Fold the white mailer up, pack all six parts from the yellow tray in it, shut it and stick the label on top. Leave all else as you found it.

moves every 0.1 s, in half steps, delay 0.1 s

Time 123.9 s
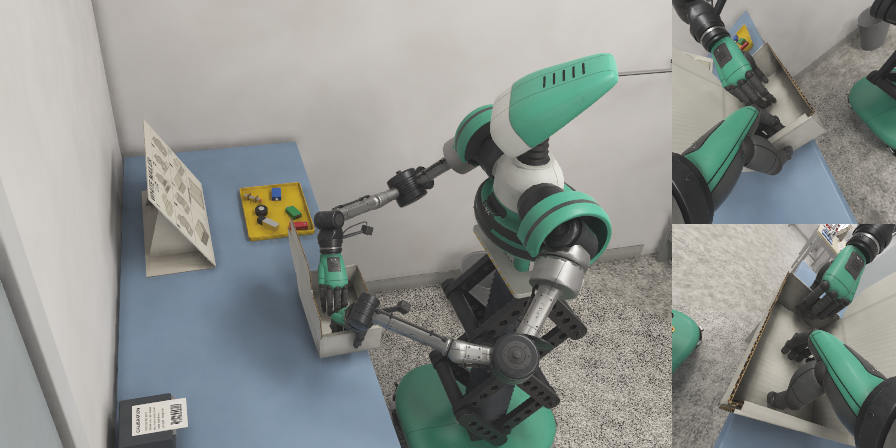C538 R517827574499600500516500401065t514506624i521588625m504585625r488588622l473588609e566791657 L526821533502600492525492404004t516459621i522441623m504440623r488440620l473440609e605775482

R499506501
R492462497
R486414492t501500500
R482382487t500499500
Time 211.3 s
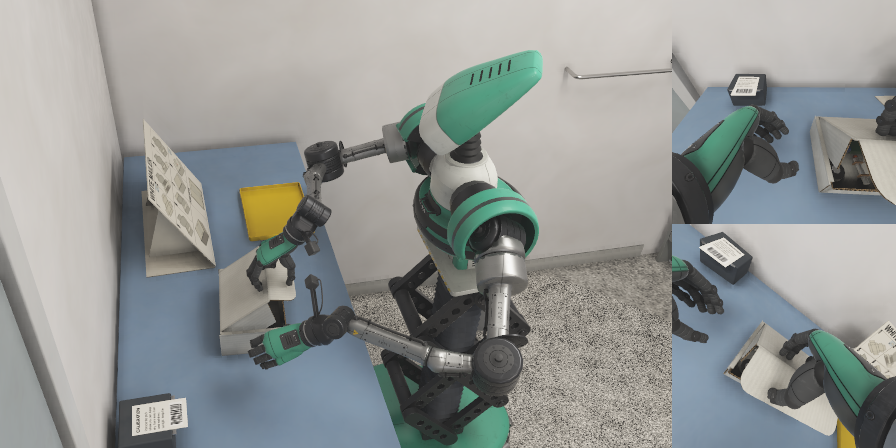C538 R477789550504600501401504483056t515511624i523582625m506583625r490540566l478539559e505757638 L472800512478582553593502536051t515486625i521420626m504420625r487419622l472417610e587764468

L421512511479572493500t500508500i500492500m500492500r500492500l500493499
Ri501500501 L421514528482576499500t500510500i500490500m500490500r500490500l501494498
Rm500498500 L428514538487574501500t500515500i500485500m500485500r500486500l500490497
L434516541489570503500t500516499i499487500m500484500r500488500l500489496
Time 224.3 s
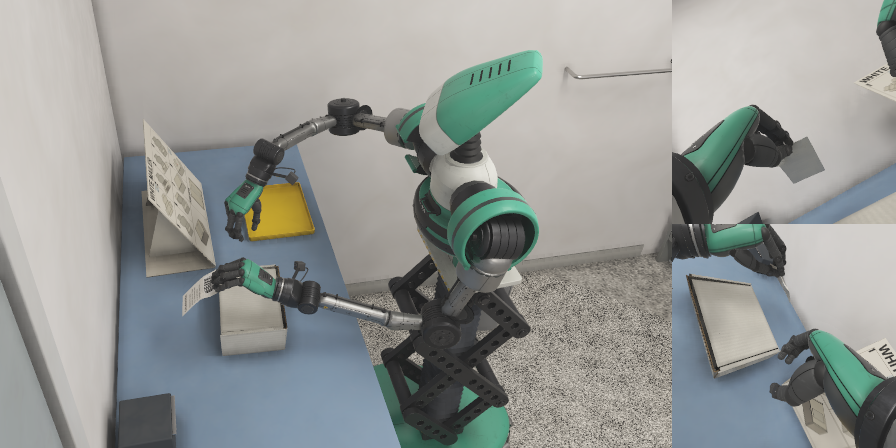C538 R455790601500600500435500424040t515519624i523573625m506574625r490540566l479539560e519750688 L443783549406534504534594499000t516456624i522447626m504447625r488452620l473450609e578807539

L503502588500500506500t503469483i498520490m500511494e502490561
L502500552e499494530
Re499492501 Lt504468482i498522490m501512494r500502499
Lt505467481i498522489
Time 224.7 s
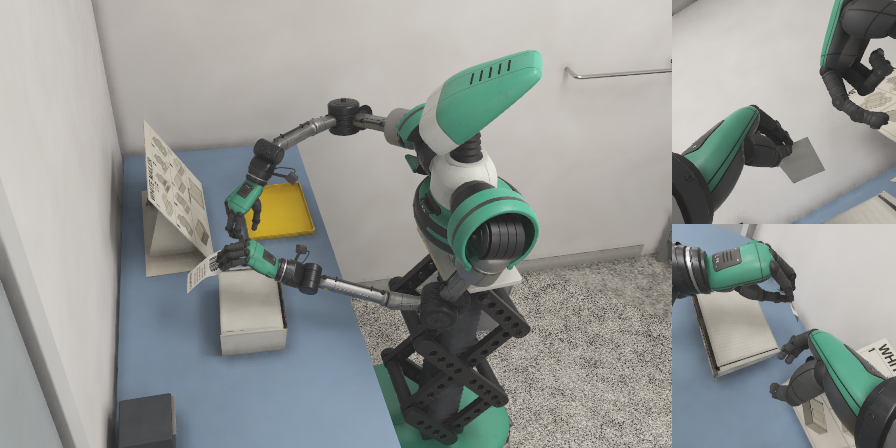C538 R455790601500600500435500424040t515519624i523573625m506574625r490540566l479539560e519750688 L444783566405531504531595499000t515456624i521447626m503447625r488453620l473450609e579806551

hold
Lt504465480i498523488m500513493
hold
hold
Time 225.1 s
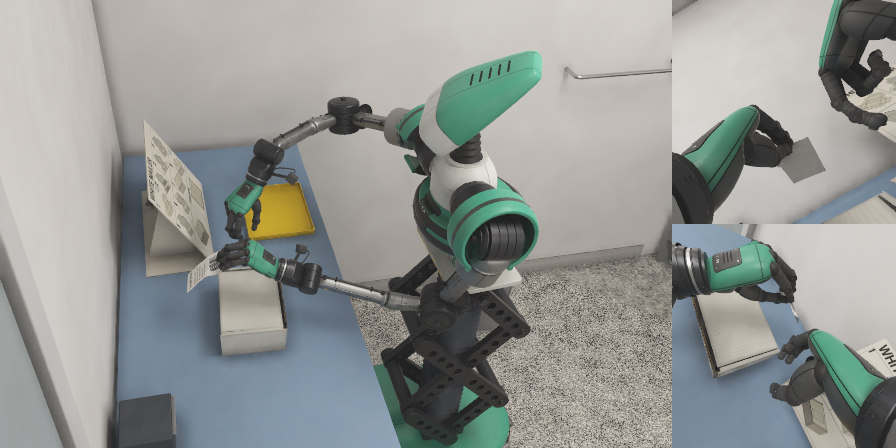C538 R455790601500600500435500424040t515519624i523573625m506574625r490540566l479539560e519749688 L444783565405531504531595499000t515456624i521447626m505446625r488455619l473450609e579806551

Le499500487
hold
Le497502480
hold
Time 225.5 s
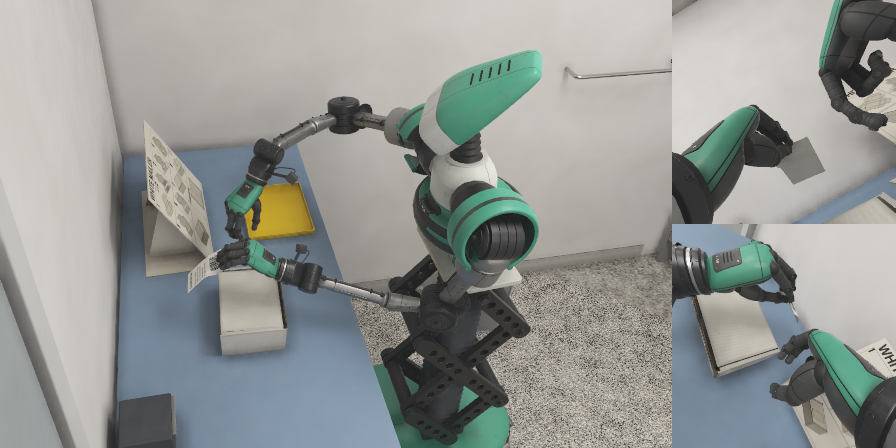C538 R455790601500600500435500424040t515519624i523573625m506574625r490540566l479539560e519749688 L444783565405531504531595499000t515456624i521447626m503447625r488455619l473450609e579806550

Le496504479
Le496502473
Le493502467
Le491502463
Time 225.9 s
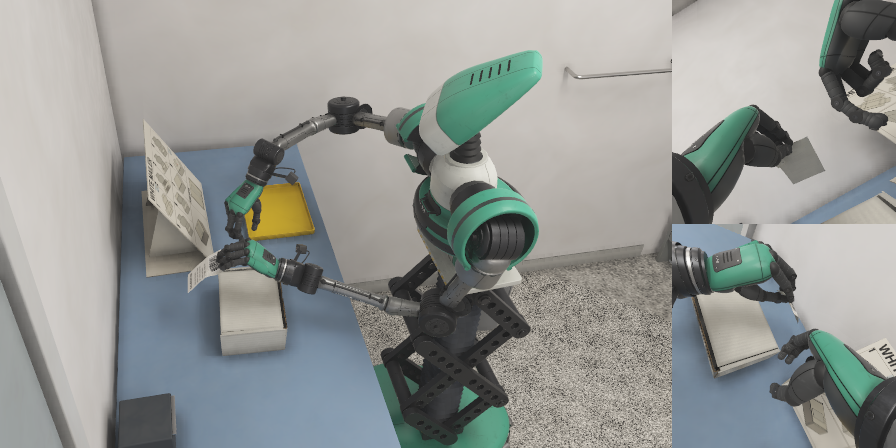C538 R455791601500600500435500424040t515519624i523573625m506574625r490540566l479539560e519749688 L444783565405531504531595498000t515456624i521447626m503447625r488455619l473450609e578807545

Li498524487m502513492r501501500e489500455
Le484496445
L510498496e490496434
L540496489500506500500e518504428
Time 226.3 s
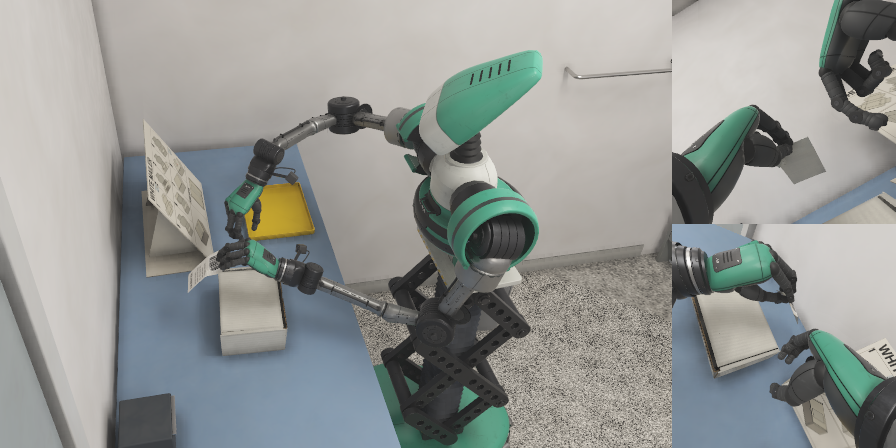C538 R455790601500600500435500424040t515519624i523573625m506574625r490540566l479539560e519749688 L444783566405531504531595499000t516456624i522447626m509446625r489455619l473450609e576806536

R496504487500492500500 L568496489500510500500e542506426
R479512448501468501500 L581512498i497523488m496515492e556506438
R467522411501448501500 L576532508
R467528394500448500500 L566546510500500494500
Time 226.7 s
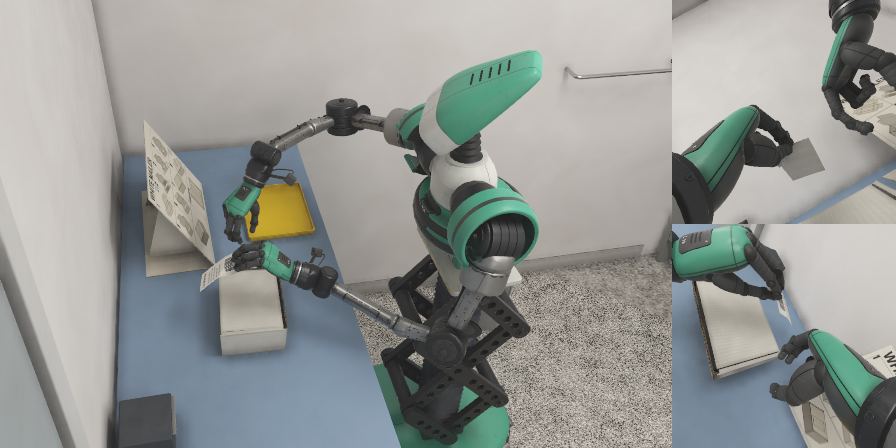C538 R453792597500600500442500419040t515519624i523573625m506574625r490540566l479539560e516750684 L455783564405531508531595497000t515456624i522447626m507446625r489456619l473450609e583807522

R480530395500460500500 L558548510499500487500t506466480m503512493
R504534400500478500500 L551548508499500482500
R522536409 L545550508499502482500
R522540432 L538556507499502484500
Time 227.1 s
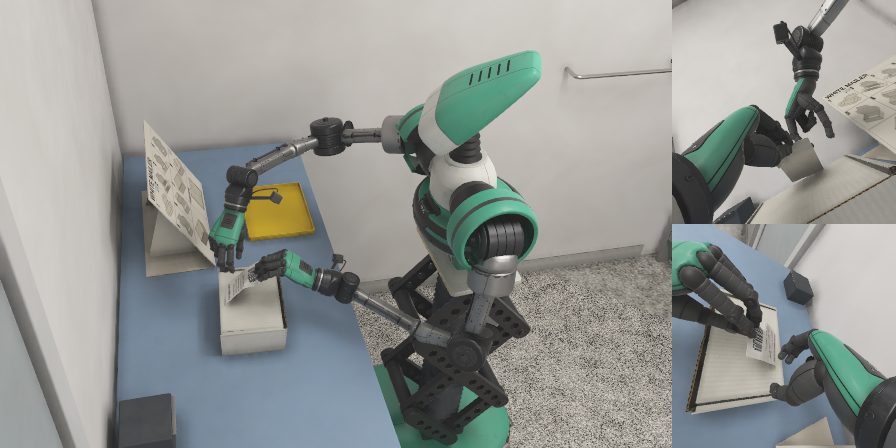C538 R449798575501600500468501405040t515519624i523573625m506574625r490540566l479539560e507754664 L468793566408539508538592497000t515456624i521447626m504447625r489456619l473450609e595809521

R514542458 L527552504499500487500m501514492
R507546482 L511532503
R503540494499500501500 L503510503500500497500
R503526500
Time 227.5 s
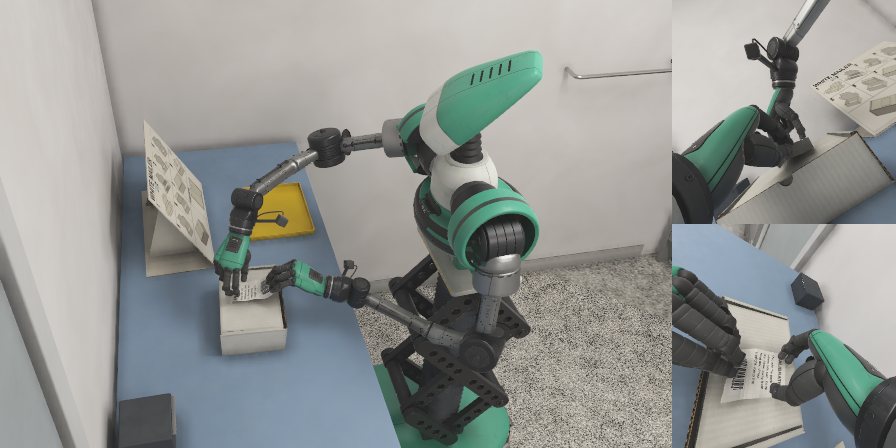C538 R453807565500600500468501405040t515519624i523574625m506574625r490540566l479539560e507758657 L474803567412546508546589496000t516456624i522447626m509447625r489456619l473450609e602809521

R501510501e500498503
hold
Rm501502501 Lm496514491
Rt500501500 Lt502476489i498516493m496511494
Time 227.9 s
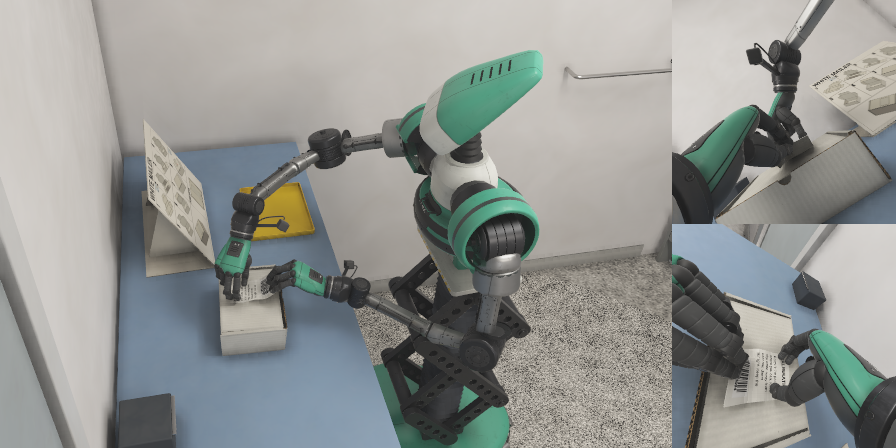C538 R453809565500600500468499405039t515519624i523573625m506573625r490540566l479539560e507759657 L474803568412547508547588496000t516456624i522447626m509447625r489456619l473450609e602809521

Lt500494498i500504499m499502499
Rm500503501 Lt500501500i501500500m502499500r500499500l500499500
Lt501501500i501499500m503498500r500498500l500498500
Lt500502500i500498500m501498500r500497500l500497500
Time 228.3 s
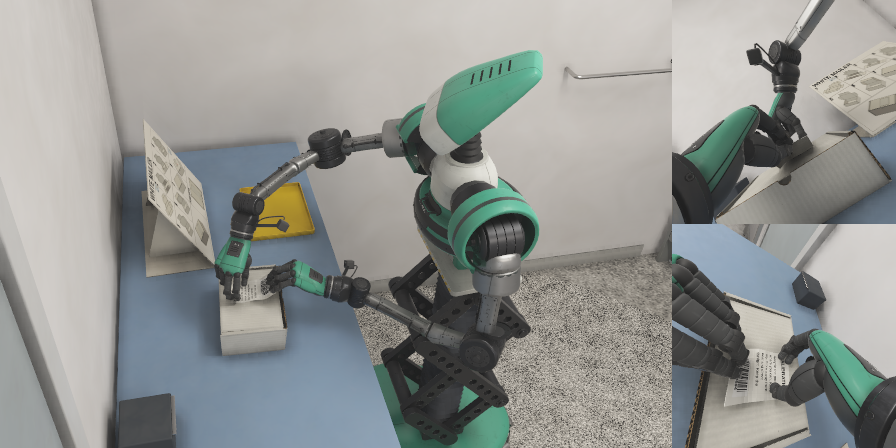C538 R453809565500600500468500405039t515520624i523573625m506573625r490540566l479539560e507759657 L474803568412547508547588496000t516457624i522446626m507446625r489455619l473450609e602809521

Lt500502500i500497500m501497500r500497500l500497500
Lt500508500i500493500m500493500r500491501l500490500
Rm500503502 Lt499512500i500492500m499492500r499486502
Lt499512499i499495499m497495500r499487502l500494500
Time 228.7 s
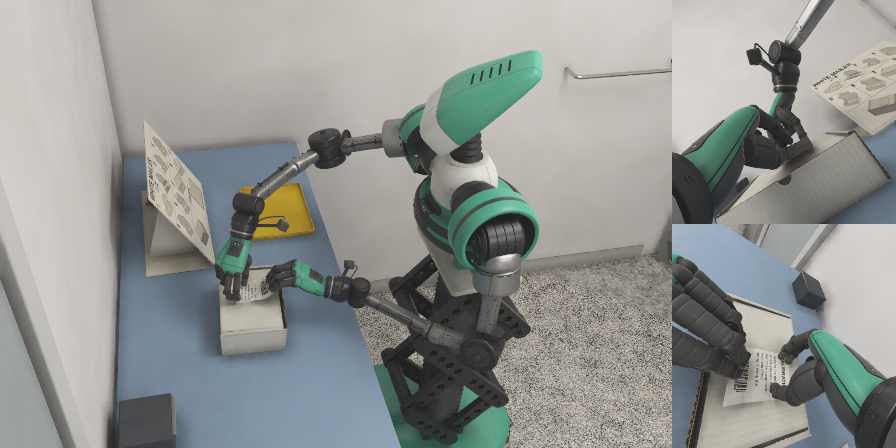C538 R453809565499600500468499405039t515520624i523573625m506573625r490540566l479539560e507759657 L474803568412547508547588496007t516463624i522441626m509440625r489448620l473443609e602809521

Lt499509499m496499500l499494500
Lr499496501
Rm501504502 Lt499502500m498500500
L504500499r500499500l500499500
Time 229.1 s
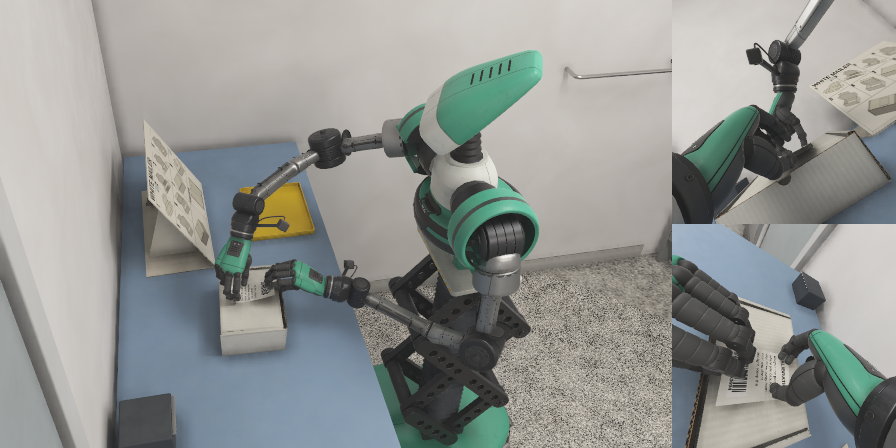C538 R453809565499600499468499405039t515520624i523573625m506573625r490540566l479539560e507759657 L474803568412547508547588496021t516473624i521438625m505438625r488438621l472436609e601809521

L517502497t498499500
Rm500505502 L531504497t498498500
L545502494t499496500
L545496477t501501500i500495500m500496500r500495500l500496500e541488467
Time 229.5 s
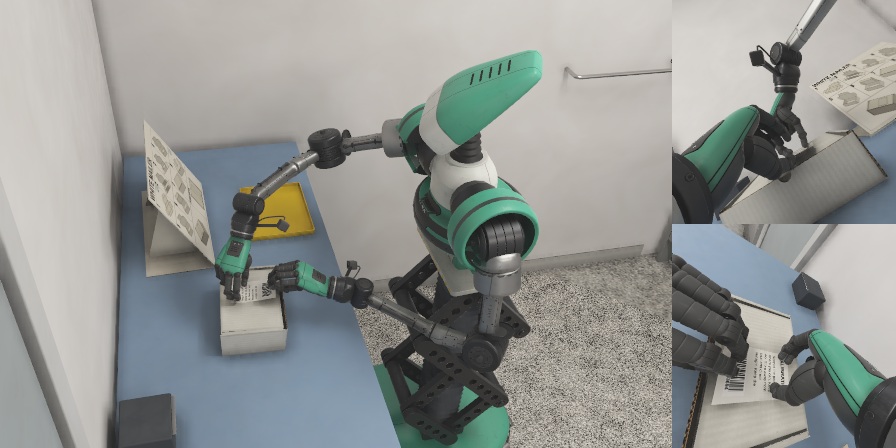C538 R453809565499600499468499405038t515520624i523573625m507573625r490540566l479539560e507759657 L477804567412547508547588496021t514473624i521438625m504437625r488437621l472435609e604809520

Rm500506502 L534490435500500494500e539480443
R501502501t500499500 L518484400499500490500t501504500i500495500m500495500r500495500l500495500e525466409
R506486503m499505502 L507478388499500482500t500507500i500492500m500492500r500492500l500492500e498442371
R514470503 L501472394497500475500t500502500i500498500m500497500r500498500l500497500e477420356
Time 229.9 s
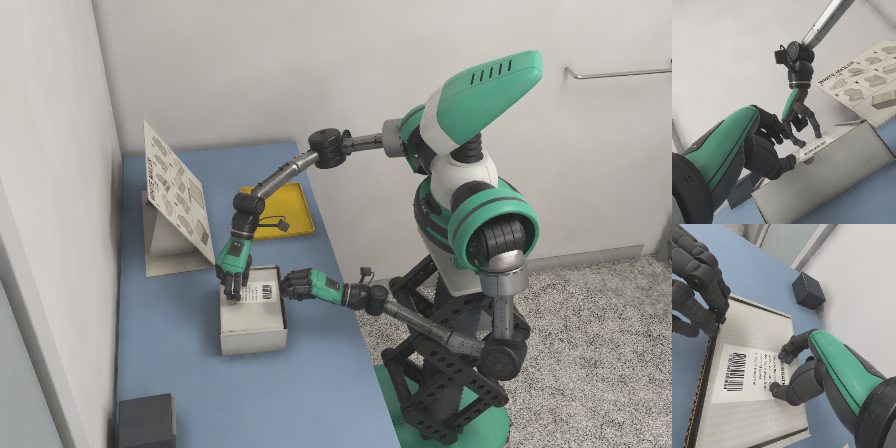C538 R454809565499600499468499405039t515520624i523573625m507574625r490540566l479539560e507759658 L485802556414550508550587495026t515474624i521433625m504433625r488432621l472431609e612805509

R544470507m500499500 L503468393497500469500t500506500i500494500m500494500r500494500l500494500
R581488513m500497498 L504468391496500467500t500509500i500491500m500491500r500491500l500492500
R575514513m500496498 L504474422497498477500
R541536507 L503488466l500494500
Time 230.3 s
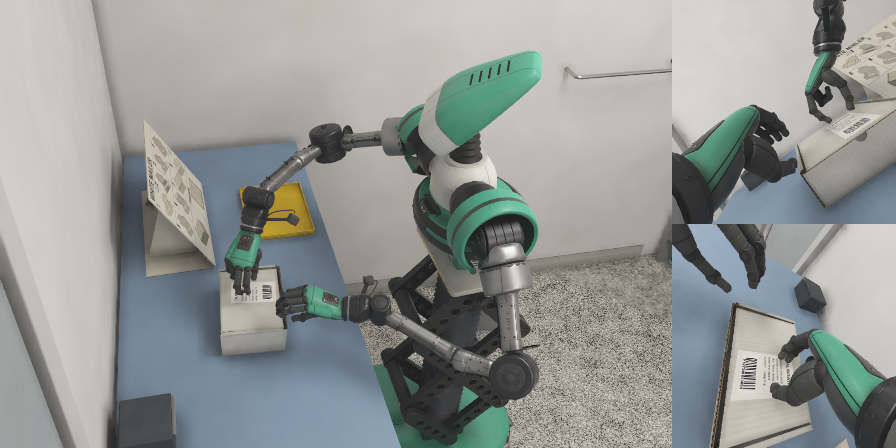C538 R462805566500600500468500405041t515520624i523573625m506577626r490540566l479539560e508758664 L486796533425566507566575494041t515481624i521425625m504425625r488425622l472423609e608784479

R511534503 Ll500498500
R501518501
hold
hold
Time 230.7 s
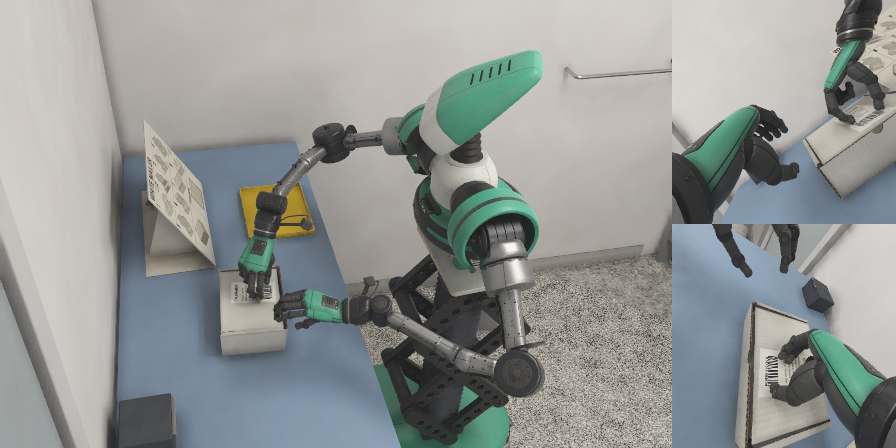C538 R468810567500600500468499405039t515519624i523573625m506574625r490540566l479539560e510760667 L486795529428569506569572494052t515486624i521420625m504420625r488419621l472417609e608778475

R497472508i501501500
R497440520500502500500t500498500i501504500m501503501
R497430545496514504500i500503500e510466547
R502448572494530506500t500497500i500503500m500503500
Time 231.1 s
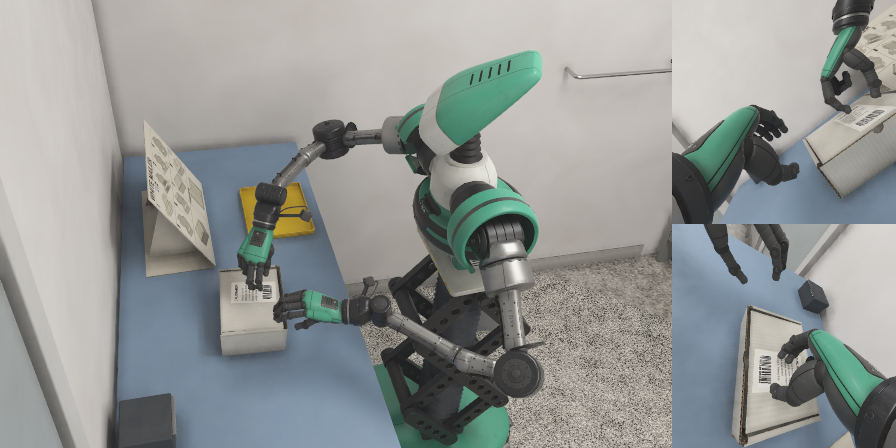C538 R467802570499600499467499406042t515519624i524576625m506575625r490540566l479539560e510758669 L486795529428569506569572494052t515486624i521420625m504420625r488419621l472417609e608779475

R502462595492544509500t500495500i500504500m500504500
R503472605490550510500t500497500i500502500m500502499
R502474609489552511500t500494500i500506500m500506500
R500476607487552510500t500498500i500502500m500502500
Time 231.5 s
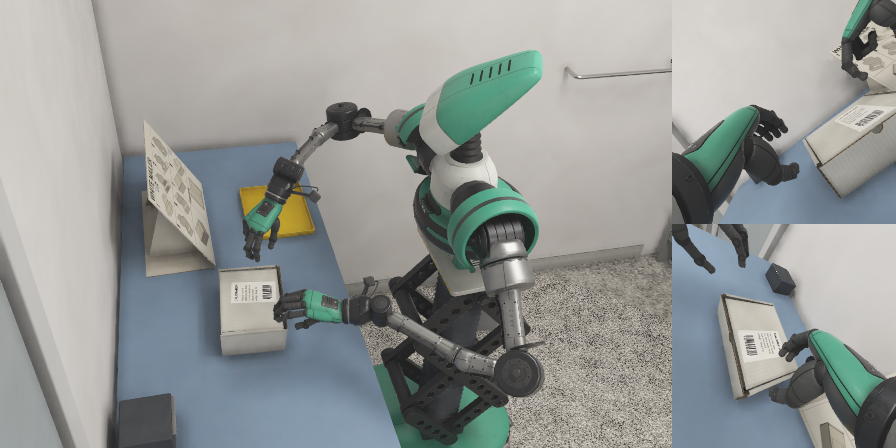C538 R467794589491599494439490421050t515514624i524579625m507579625r490540566l479539560e518753686 L486795529428569506569572494052t515486624i521420625m504420625r488419621l472417609e608778475

R500474607489552509500t500493500i500507500m500507500
R502476609490552510500t500498500i500501500m500502500
R503476607490552510500t500493500i500506500m500507500
R502478600490550510500t500494500i500506500m500506500
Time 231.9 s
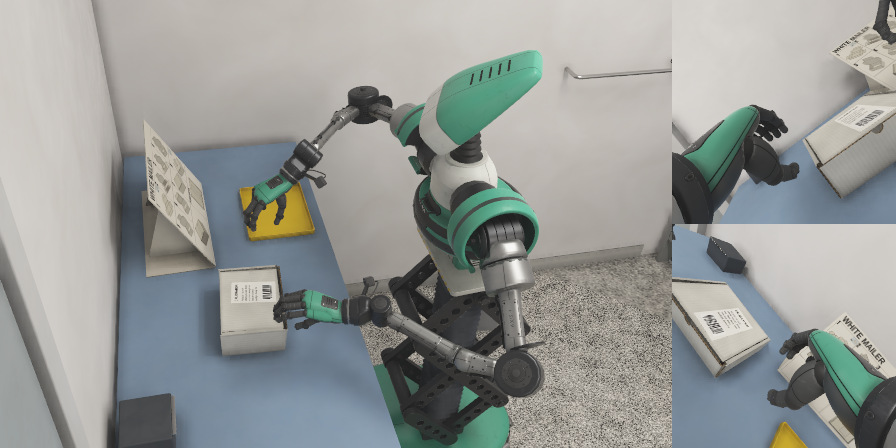C538 R466789612481598491416479450060t515509624i524584625m507585625r490540566l479539560e534748703 L486795529428569506569572494052t515486624i521420625m504420625r488419621l472417609e608778475

R500486565494532506500
R499494524
hold
hold
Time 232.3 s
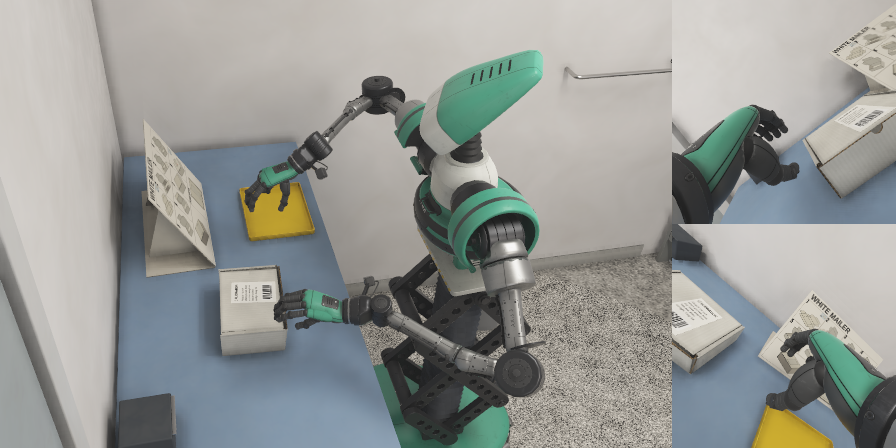C538 R466786623476597491409474468072t514504624i524590625m507590625r490540566l479539560e544743709 L487795529428569506569572494052t515486624i521420625m504420625r488419621l472417609e608779475

hold
hold
hold
hold
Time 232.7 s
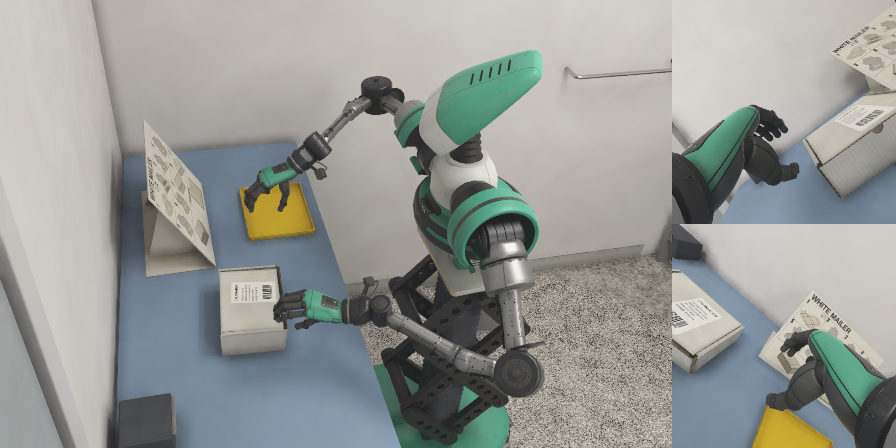C538 R466787623476597491409474468072t514504624i524590625m507590625r490540566l479539560e544743709 L486795529428569506569572494052t515486624i521420625m504420625r488419621l472417609e608779475

hold
hold
hold
hold
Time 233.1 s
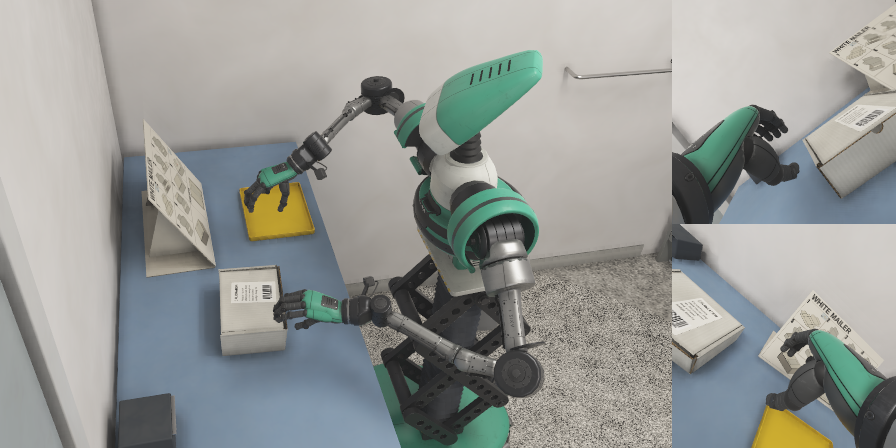C538 R466787623476597491409474467072t514504624i524590625m507590625r490540566l479539560e544743709 L486795529428569506569572494052t515486624i521420625m504420625r488419621l472417609e608779475

hold
hold
hold
hold
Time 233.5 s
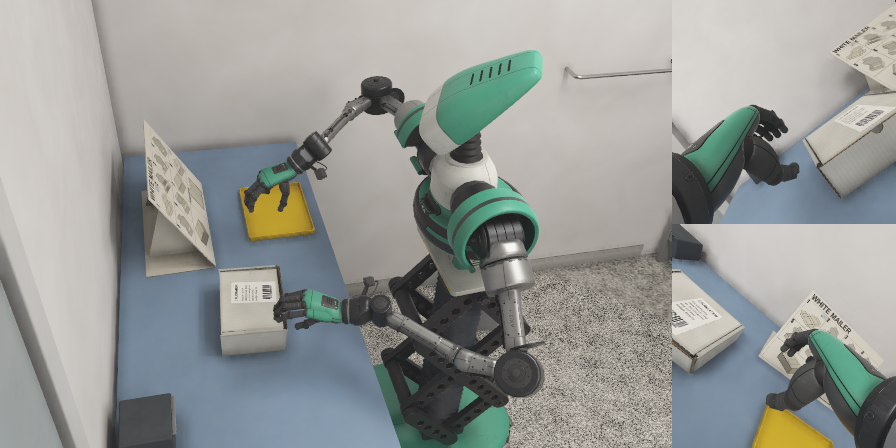C538 R466787623476597491409474467072t514504624i524590625m507590625r490540566l479539560e544743709 L486795529428569506569572494052t515486624i521420625m504420625r488419621l472417609e608779475

done
